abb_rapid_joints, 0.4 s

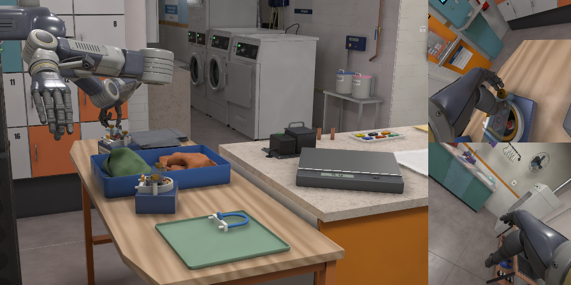R joints 37 90 76 123 -43 -85 -76, 83 -628 425, 0 -34 -94, 14 -93 34, 96, tips 15 -12 123, 21 106 124, 4 106 125, -13 107 122, -28 104 102. L joints 36 54 34 39 -63 -92 95, 342 662 138, 0 0 -100, 88 -47 0, 32, tips 15 -23 125, 24 -70 125, 6 -70 125, -10 -40 66, -21 -39 59. Torso joints 707. Base. Camera 48 -1781 699, 29 92 -26, 95 -30 1
T_ROB_R: MoveAbsJ [36.7,90.1,75.7,122.9,-43.3,-85.4,-75.5], vmax, fine, tool0;
T_ROB_R: g_MoveTo 96.0;
T_ROB_R: Set_thumb [15.0,-12.0,123.1];
T_ROB_R: Set_index [21.1,105.7,124.2];
T_ROB_R: Set_middle [4.0,106.3,125.3];
T_ROB_R: Set_ring [-12.5,106.7,121.6];
T_ROB_R: Set_little [-28.1,104.4,102.2];
T_ROB_L: MoveAbsJ [36.2,54.0,33.8,39.2,-63.4,-91.5,95.1], vmax, fine, tool0;
T_ROB_L: g_MoveTo 32.0;
T_ROB_L: Set_thumb [15.1,-22.9,124.6];
T_ROB_L: Set_index [24.3,-69.9,125.2];
T_ROB_L: Set_middle [6.0,-70.0,125.0];
T_ROB_L: Set_ring [-10.0,-40.4,66.0];
T_ROB_L: Set_little [-21.2,-39.3,59.1];
Set_torso [706.6];
Set_base [0.0,0.0,0.0];

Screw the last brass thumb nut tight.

T_ROB_L: MoveAbsJ [41.1,62.0,35.3,24.1,-64.7,-96.5,112.5], vmax, fine, tool0;
T_ROB_L: g_MoveTo 32.3;
T_ROB_L: Set_thumb [15.1,-23.2,123.8];
T_ROB_L: Set_index [24.6,-70.6,125.4];
T_ROB_L: Set_middle [6.0,-69.8,125.0];
T_ROB_L: Set_ring [-10.1,-40.4,65.4];
T_ROB_L: Set_little [-21.6,-39.4,58.4];
